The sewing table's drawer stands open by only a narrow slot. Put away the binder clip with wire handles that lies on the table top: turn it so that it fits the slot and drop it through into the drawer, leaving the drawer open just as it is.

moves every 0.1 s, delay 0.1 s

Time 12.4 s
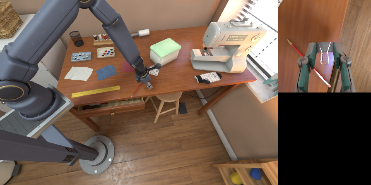C557 R516645360533594512535500406032e466525343

R484499488501518499500
R485500489500518498500
R485501489500518498500
R484502489500518498500
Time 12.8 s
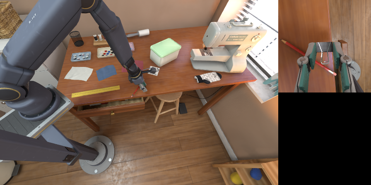C557 R509644355537593503507500400031e470522333

R484502489500518499500
R484502488499518499500
R483502488499518499500
R483503489499518498500
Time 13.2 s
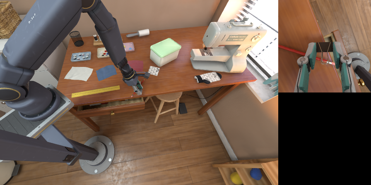C557 R502645350539592492479500402031e470522334

R484503488499519498500
R484502489499519499500
R483502489499518499500
R483503489499518499500
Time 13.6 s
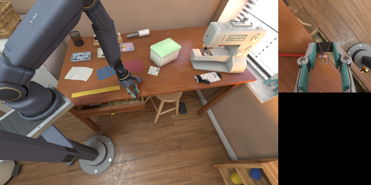C557 R495646345537591480452500412031e469523337

R484503489499518499500
R484502488499518499500e502504501
R484502488499518499500e503504500
R483502488498518499500e502504501
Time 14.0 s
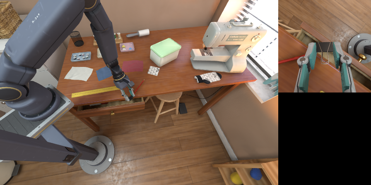C557 R488647340532590469430500429031e469524338

R483502490498518499500
R485504491499519499500
R488508493499519500500
R491512496498518500500
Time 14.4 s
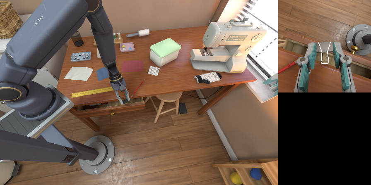C557 R480648335523588459412501452031e470526339

R494516501498517500500
R497518504499516500500
R499515504499513500500
R499510503499509499500
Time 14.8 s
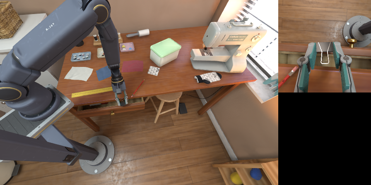C557 R477655335511587452403500477031e473534341

R500505501500504499500
hold
hold
hold
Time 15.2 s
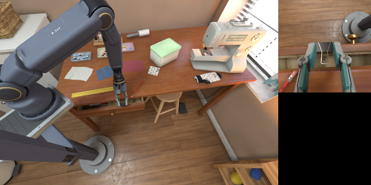C557 R477658336508587451401500485031e475537342

R500502501499499500500
R500505503498499500500
R500507504
R499507505
R499506506501500501500
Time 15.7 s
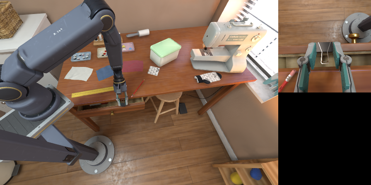C557 R477660337508586449401500484031e475540343

R499505507503500501500
R499503507506500501500
R499501506508500501500
R499501505509500501500
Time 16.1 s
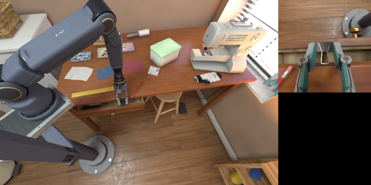C557 R477662340507588453401499484031e475541343

R499501504509500501500
R499501503510500502500e505493485
R500501502511500502500
R500501501511500502500
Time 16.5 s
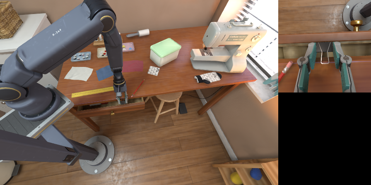C557 R476662342505594466401500484031e476538339

R500502500511500502500
R500502500511500502500
R500502500510500501500
R501502500510500501500
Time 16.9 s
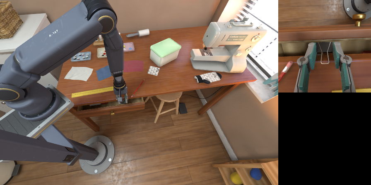C557 R476663342502599483401499484031e478535333

R500502500509500502500
R501502500508500501500
R500502500508500501500
R499502499508500502500
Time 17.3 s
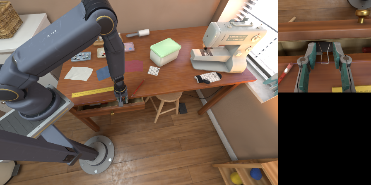C557 R477664342500600497401500484031e479534329

R499502500507500502500
R500502500506500501500
R500501500506500500500
R500501500504500500500
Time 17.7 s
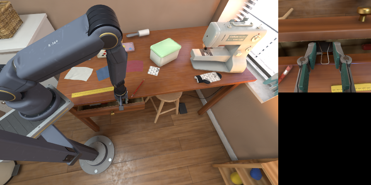C557 R476665342498600508401499484031e483537318

R500500501
hold
hold
R501500500500500500512
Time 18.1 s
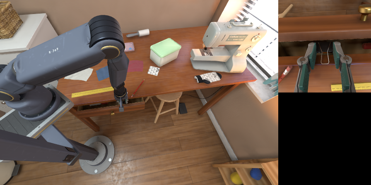C557 R476665342498599511401500484031e485538313

hold
hold
hold
hold
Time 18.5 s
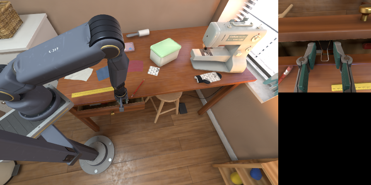C557 R477665342498599511401500484036e485538313

hold
R499498500
R500494499
R500489498
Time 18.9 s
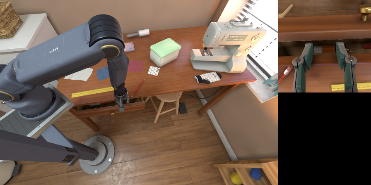C557 R476665342498599511401500484044e484538313

R500484497
R502483490500500500536
R503486480
R505488472
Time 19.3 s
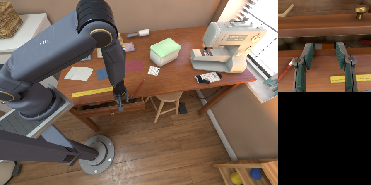C557 R477659340498599511401500484044e481530314

R505490465
R505492466
R504494474
R503496484
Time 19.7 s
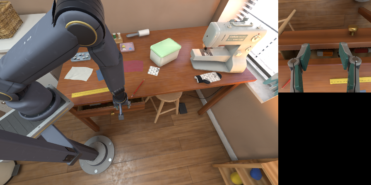C557 R479654326498599511401500484059e478524305

R501498493
hold
hold
hold
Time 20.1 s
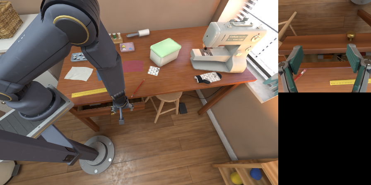C557 R480653322498599511401500484080e477522304

hold
hold
hold
hold
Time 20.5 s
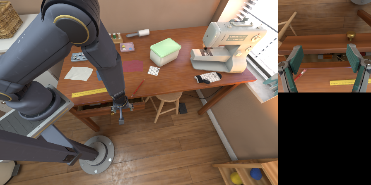C557 R480653322498599511401500484080e477522304

hold
hold
hold
hold
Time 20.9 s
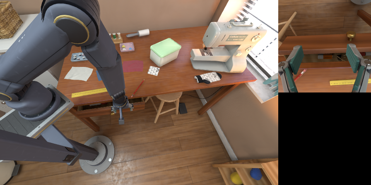C557 R480653322498599511401500484080e477522304

done
